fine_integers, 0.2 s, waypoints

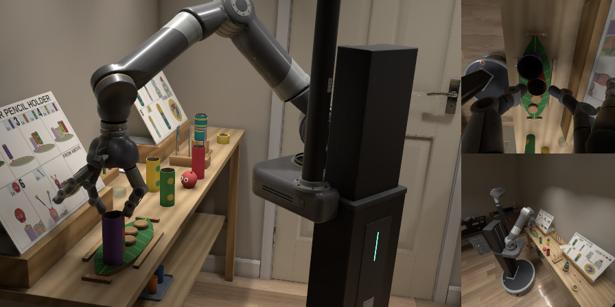R 175 568 127, 1 2 -100, 78 62 2, 41, tips 0 -34 175, 30 124 157, 0 31 178, -30 125 157. Base. Camera -850 1088 612, 73 -62 -29, -63 -77 4
17451,56807,12697,13625,28296,313,4110,0,-3373,17535,3034,12408,15712,0,3067,17775,-3034,12523,15652,0,0,0

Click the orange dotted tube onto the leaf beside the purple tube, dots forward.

17501,56734,13254,13586,28213,458,3453,0,-2982,17535,3034,12443,15669,0,2678,17775,-3034,12515,15666,13,-2,0
